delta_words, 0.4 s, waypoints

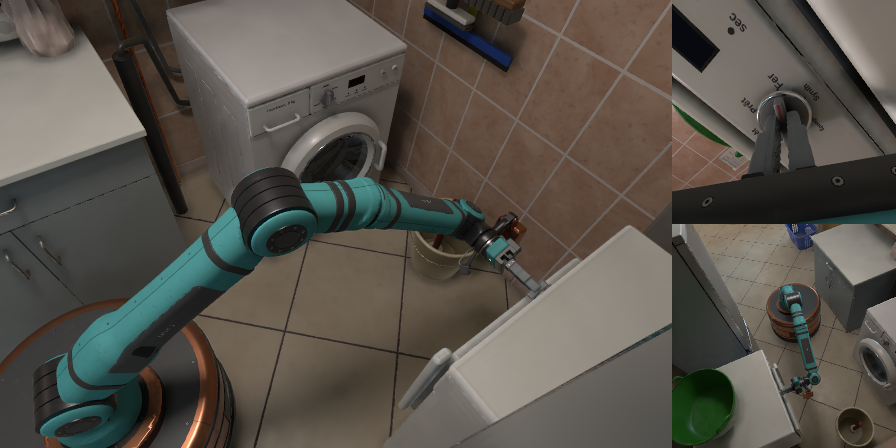R 495 799 438, 58 0 -82, 41 87 29, 9. Camera 1554, 5 80 60, 100 -6 0

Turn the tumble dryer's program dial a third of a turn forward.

R right 0 tipaway 0 open 12
